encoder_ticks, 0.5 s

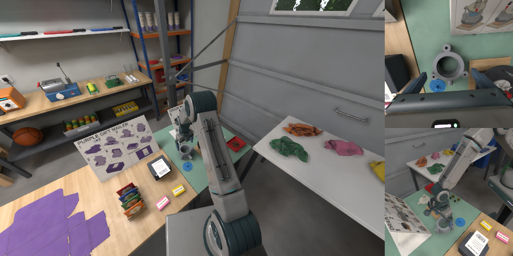R joints -7 48 2 94 -2 38 -18, 606 78 100, -1 -1 -100, 47 -88 0, 110. Torso joints 604. Base. Camera 6 136 822, 72 -13 -68, -18 -98 0
1969,2600,2068,3117,2020,2482,1843,110,604,0,0,2048

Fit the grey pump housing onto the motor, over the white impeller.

1968,2621,2068,3116,2019,2460,1843,110,604,0,0,2048
